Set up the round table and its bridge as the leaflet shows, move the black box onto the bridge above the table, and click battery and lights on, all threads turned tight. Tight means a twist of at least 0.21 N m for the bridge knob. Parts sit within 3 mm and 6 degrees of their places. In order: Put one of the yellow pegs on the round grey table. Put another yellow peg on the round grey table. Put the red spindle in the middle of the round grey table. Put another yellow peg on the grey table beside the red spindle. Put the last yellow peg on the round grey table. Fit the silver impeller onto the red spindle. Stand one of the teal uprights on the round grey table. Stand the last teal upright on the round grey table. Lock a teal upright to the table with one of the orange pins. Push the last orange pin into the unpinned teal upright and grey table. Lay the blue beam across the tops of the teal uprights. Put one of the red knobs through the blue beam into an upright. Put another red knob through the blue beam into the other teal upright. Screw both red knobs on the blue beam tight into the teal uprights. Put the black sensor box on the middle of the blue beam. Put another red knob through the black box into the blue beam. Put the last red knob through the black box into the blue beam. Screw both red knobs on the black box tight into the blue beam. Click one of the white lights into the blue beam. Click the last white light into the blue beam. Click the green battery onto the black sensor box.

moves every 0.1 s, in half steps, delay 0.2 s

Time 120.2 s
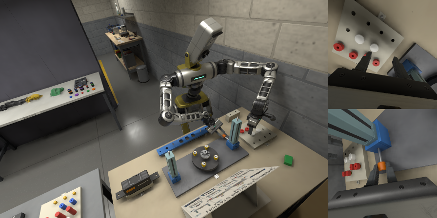C538 R574722427561571464421550464020e478657423 L616708422500600500428500430060e654630479

R504500489
R504500489e508492497
R504500489
R504500489
R504500489
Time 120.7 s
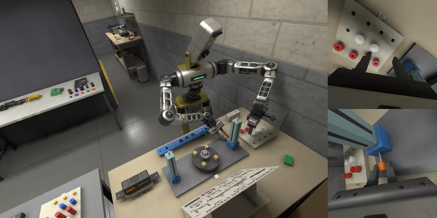C538 R576722424561571464421550464020e479655423 L616708422500600500428500430060e654630479

R504500489
R505500491
R504500489
R504500489
R505500491
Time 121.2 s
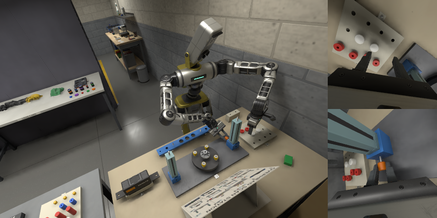C538 R577722422561571464421550464020e480655422 L616708422500600500428500430060e654630479

R505500491
R504500489
R504500489
R505500491
hold
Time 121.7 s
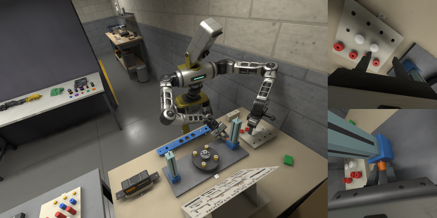C538 R578722419561571464421550464020e481654422 L616708422500600500428500430060e654630479

hold
R501500496
hold
R500500500
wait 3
R500500500500500500516
hold
hold
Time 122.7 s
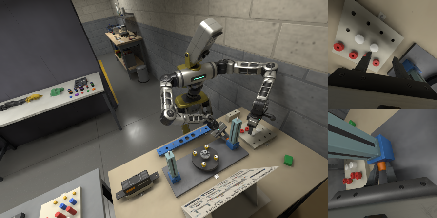C538 R578722419561571464421550464020e481654422 L616708422500600500428500430060e654630479

hold
L498500500500500500505
R490488504 L480492513500488500500
R475472510 L452480530500474500506
R464456518 L424472546500458500500
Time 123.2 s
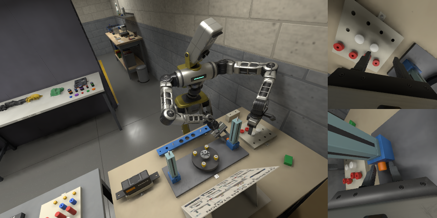C538 R578722419561571464421550464036e481654422 L615708422500600500429500430065e654630479

R455452521502502500512 L406472557500448500500
R427462514512512502500 L397476565500442500500e477484471
R395478502527524506513 L391482568500440500500e469486460
R377490493535532507500 L391490568500440500500e460494452
R373498490538536508508 L391498568502440502503e444502442
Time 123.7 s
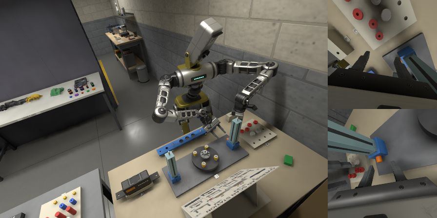C538 R564712422558573465419551472061e469647422 L592702436501600499466499406070e651627475

R371502488538538510500 L391500568502442502500e433506438
R368498486536540511500 L393500567500442502500e423508437
R369500488534542511500 L414528556500442500500
R371498488532542513500 L439558538500442502500
R370500486530544513500 L467572519500460502500
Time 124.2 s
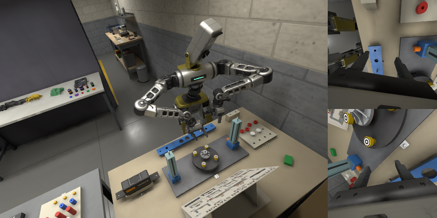C538 R529710419542587475413547518069e442636432 L563701454500600499519499402073e635627460

R368500486529546516503 L489566508500482502500
R367498489529546516500 L498542502
R368498486527546518500e456494568 L502516500
R368498486523546519500e465498560
R366498487522546521500e470502553
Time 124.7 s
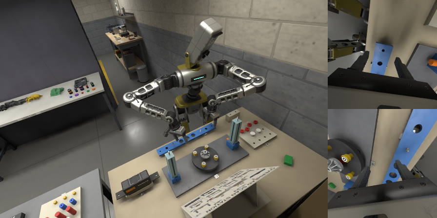C538 R494710416522597487426525562072e422632452 L557716458500600500541500409073e626639454

R368500486518546522500e477506546
R376504487516546522500e483506533
R414524491510532515500e494504511
R461544496505514507500
R489538498
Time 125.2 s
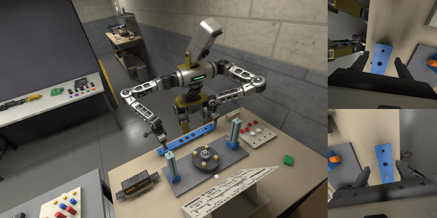C538 R461710413502600499456502590072e415633465 L557716458500600500541500409073e626639454

R498516498
hold
hold
R498512500 L498512498
R498526498 L498526498
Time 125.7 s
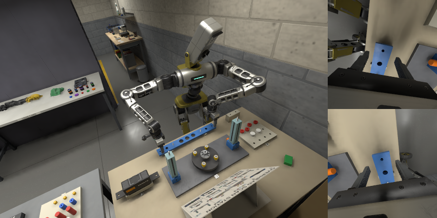C538 R458716413500600500459500591072e416633464 L558716458500600500541500409073e626639454

R500538498 L500538500
R500542500 L500542502
R500538500 L500538502
R500530500 L500530500
R500518500 L500520498
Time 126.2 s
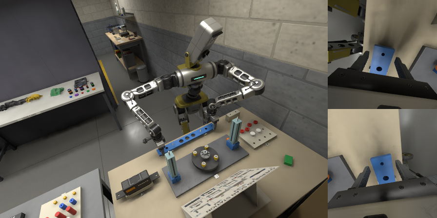C538 R458725413500600500459500591072e417634461 L557724458500600500541500409073e625644454

R500512500 L500512500
hold
R500502500500500500474 L500500500500500498474
L500500500
hold
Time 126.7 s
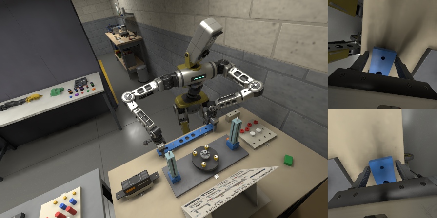C538 R458728412500600500459500591072e418635459 L557728458500600500541500409068e624647455

hold
R500494498 L500496498
R505472491 L504472489
R511442478 L511444478500500500500e516454499
R521420456 L521420456
R529408437 L529408439
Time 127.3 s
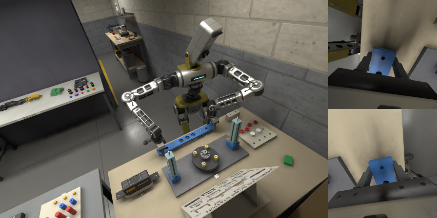C538 R459725411500600500459500591056e418635459 L558725456500600500541500409056e625645454

R533402426 L531402428
R532400430 L532402432
R527394439e527468463 L527396441
R522388450e526462470 L523388452
R514382463 L515382465
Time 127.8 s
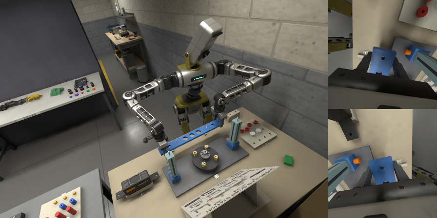C538 R467697393500600501459500591056e424628450 L566697438500600500541500409056e633626458

R510380476498500502500 L510380476e502438516
R506378485 L508378485
R507380483 L507380483
R518396461 L518396461
R530420433 L530420433
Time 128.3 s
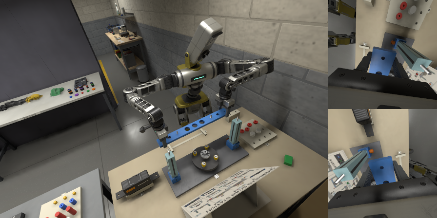C538 R470665386501600500459500591056e429618445 L569665432501600500541500409056e634611463

R540454409 L540454409e485490494
R543486402 L544484404e482502487
R533514426 L533512428e488514486
R520530458 L520530458e494518489
R505524483 L506524485e497510494
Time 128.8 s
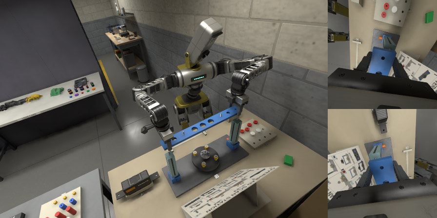C538 R479654367501600501459499591056e446612432 L578654412500600501541500409056e631608461

hold
hold
hold
R500500500498500502500 L500498500
R498502502 L500500500
R498506502 L498502502
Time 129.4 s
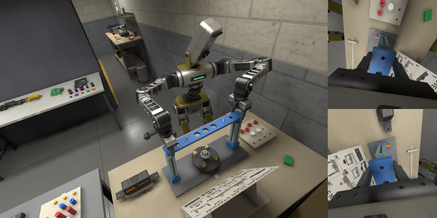C538 R480659364501600500459500591056e451614429 L580659409500600500541500409056e630611460

R498508502498500502500 L498504502
R500508500 L500504500
R500506500 L500506500
R500506500498500502500 L500506500
R498508502 L500506502
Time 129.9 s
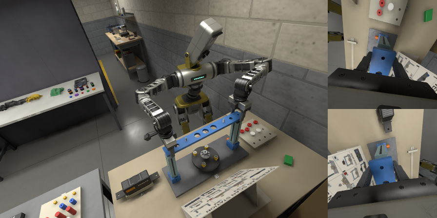C538 R480661364500600500459500591056e451615429 L580660409501600500541500409056e630611460

R498508502 L498506502500500502500
R498508500 L498508500
R500508500 L500508500
R500508500 L500506502
R500506500 L500506502
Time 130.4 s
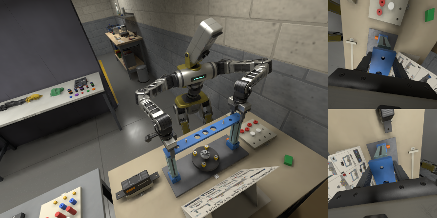C538 R480664364500600500459500591056e450616429 L579664409501600500541500409056e631613459

R500506500 L500506500
R500508500 L500506500
R500508500e498498502 L498506502
R498508500e498496502 L498506502
R500506502 L500506500
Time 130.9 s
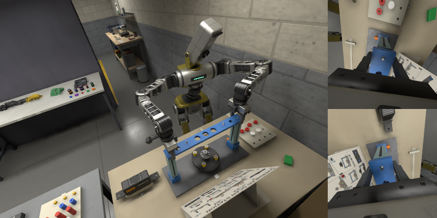C538 R480666364500600500459500591056e450617429 L580666409501600500541500409056e631614459

R500506502 L500506500
hold
L500498502500500502500
R500502500
hold
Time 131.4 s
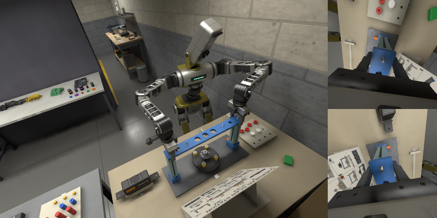C538 R480668364499600500459500591056e449617429 L580668409500600500541500409056e631616459

R500498500
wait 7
R500498500498500502516 L500498502500500502516
R500500500500500500500 L500502502500500500500
hold
L500502500
hold
hold
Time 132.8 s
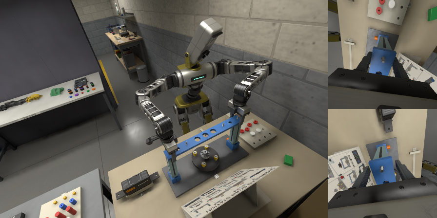C538 R480668364500600500459500591072e449617429 L580668409500600500541499409056e631616459

hold
R500486500 L498486500
R500468500 L498466500
R500450500 L500448500
R500440500 L500440500
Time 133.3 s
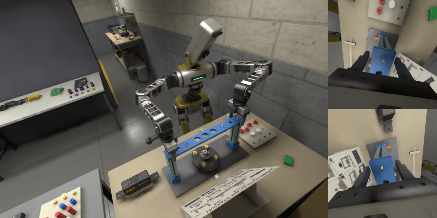C538 R480665364499600500459500591072e450616429 L579665409500600500541500409072e631614459

R519438515 L476444504
R547442539 L441456511
R570450558e498468512 L410472518e444474480
R584462570e502470510 L392490521e431478476
R593470574e509476505 L384502522e423488474
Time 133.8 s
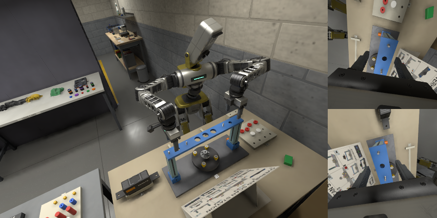C538 R489650371499600499459500591072e451609431 L568653411500600500541500409072e623608457

R592472572e516478501 L384506524e419494476
R579476563e520480499 L402504522e428494483
R560482549e518484499 L426502516
R537490529 L457500507
R516496510 L482500503
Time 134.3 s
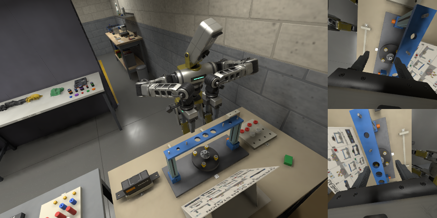C538 R509643387499600499459500591072e454604431 L543653416500600500541500409072e606606452

hold
R500500500
hold
B500500502
B499500508
B497500515
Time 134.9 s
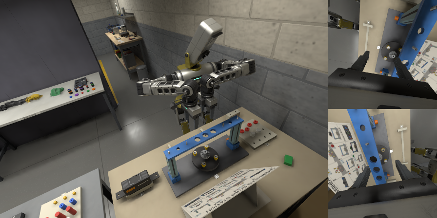C538 R512642390500600500459500591072e455603431 L539653417500600500541500409072e602605451

B496500523
B495500531
R502500500 L502500500 B494500538
B493500545
B492499551
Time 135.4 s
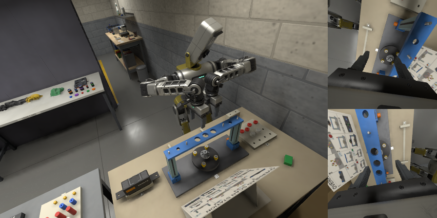C538 R522642390500600500452500587072e461603428 L547653419500600500548500413072e606606457

B491499557
R500500500 L500500500 B490499563
B490500568
R502500502500498500500 B489500572
B488499575
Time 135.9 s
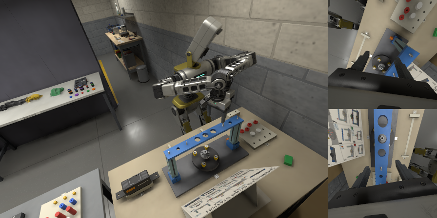C538 R548642395500600500434500575072e479603419 L566653429500600500566500425072e615606477

B487499579
B487499581
L502500502 B487499583
B487499584
R500500500 B487499584
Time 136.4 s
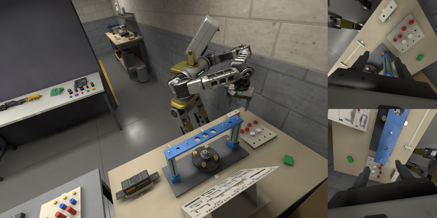C538 R581642410500600500415500552072e508603413 L588653448500600500585500447072e621606508

B487499584
B487499583
B487499580
B488499577
B489499574
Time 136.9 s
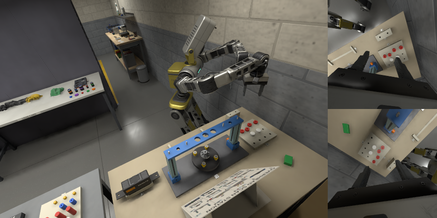C538 R612642440500600499402500520072e545603418 L606653477500600500598500479072e616606548

L500500498 B489499571
B489499566
B490500561
B492500555
R500500498 B493500549
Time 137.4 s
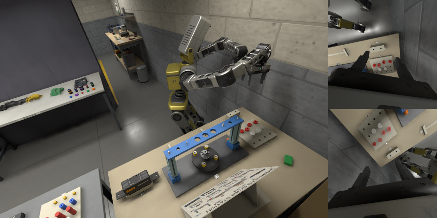C538 R628642467500600499400500495072e568603430 L612653502500600500600500504072e604606573

B493499542
B494500535
B496500528
L500500498 B497500520
B498500513
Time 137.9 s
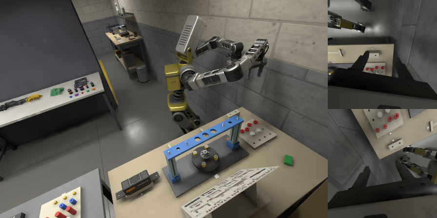C538 R633642484500600499402500481072e579603438 L613653516500600500598500519072e595606585

R499500496
R500500498500502500500 B496500501
B489500500
B481500500
B473500500
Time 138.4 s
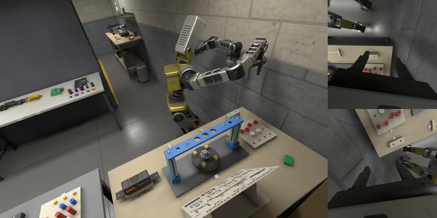C538 R633643487500600499402500478072e581603440 L612653519500600500598500522072e591606588

B466500500
B459500501
B452500501
B446500501
B442500501
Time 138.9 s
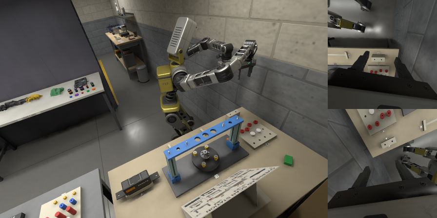C538 R613643487500600499402500478072e561603440 L592653518500600500598500522072e571606587

B438500501
B434500501
B431500501
B430499501
B429499501
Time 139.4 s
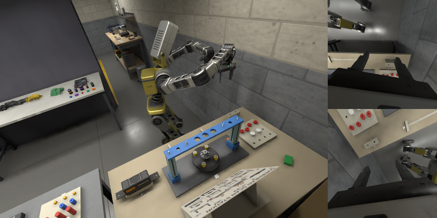C538 R582643486500600499403500478072e534603439 L561653518500600500598500522072e544606586

B428500501
L500500500 B429500501
B431500501
B433500501
B436500501
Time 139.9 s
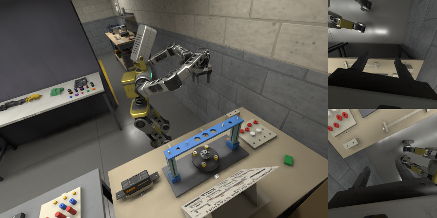C538 R544642485500600499403500477072e496603437 L522653516500600500597500523072e505606585

B441500501
R500500500 B446500501
B451500501
B457500501
B464500501
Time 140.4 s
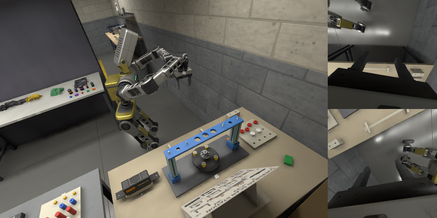C538 R512642484500600499403500477072e463603436 L490653515500600500597500523072e471606583

B471500500
B479500500
B487500500
B494500500
B501500496
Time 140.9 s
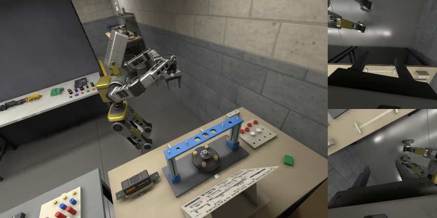C538 R495642483500600499403500477072e445603435 L474653514500600500597500523072e453606583

B507500489
B512500481
B517500472
R500500498 L500500498 B522499464
B527499456
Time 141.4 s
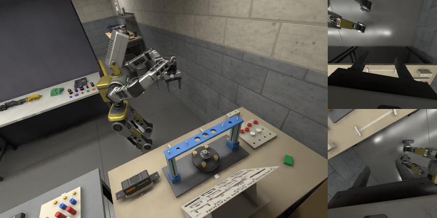C538 R496642478500600499402500481072e443603433 L476653510500600500598500519072e456606580

B531498449
B535498443
R500500498 B538498437
B541498432
L500500498 B544497427
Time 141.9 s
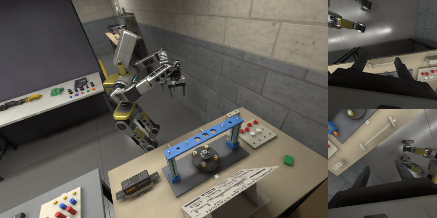C538 R501642455500600499400500499072e441603422 L487653491500600500600500501072e478606565

B547496423
R500502498 B549496420
B550496418
B550496417
B550496417
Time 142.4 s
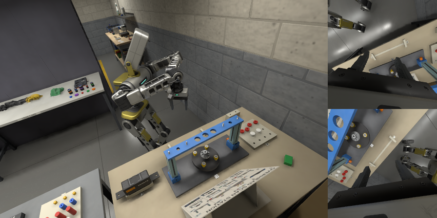C538 R499642420500600500404500528072e432603405 L496653458500600500596500472072e508606532

B550497418
B549497420
B548497422
B546496425
B543497429
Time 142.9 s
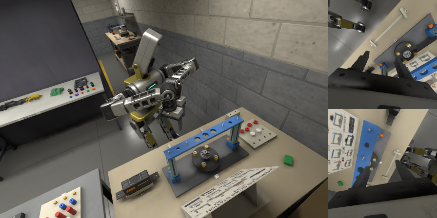C538 R487642384500600500417500555072e418603390 L495653421500600500583500445072e529606488

B540497434
B537498439
L500500500 B533499446
B529499453
R502498502 B524499460
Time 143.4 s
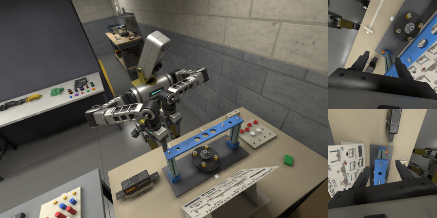C538 R468642358500600500433500574072e403603381 L486653392500600500567500425072e535606447

L500500502 B519499467
B514500476
B510500485
R502500502 L502500502 B505500493
L502500500
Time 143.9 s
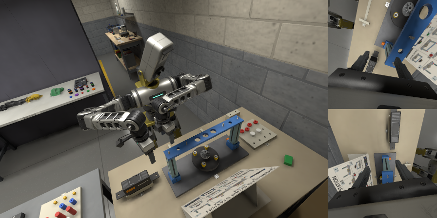C538 R457642347500600500443500582072e394603378 L479653379500600500557500418072e535606425

hold
hold
L500500500
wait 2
R481492493 L525506520500500500497
R461484482 L555514540
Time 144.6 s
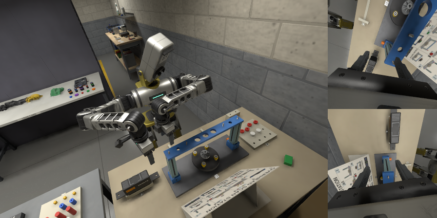C538 R457642347499600500444500583072e394603378 L479653378500600500556500417072e535606423

R446478476 L582520558500498500496
R439476473 L594522568500498500491e602506557
R446480476 L601524573e604508571
R461484482 L603524577502498500495e600516579
R480492491 L603526577e593524587
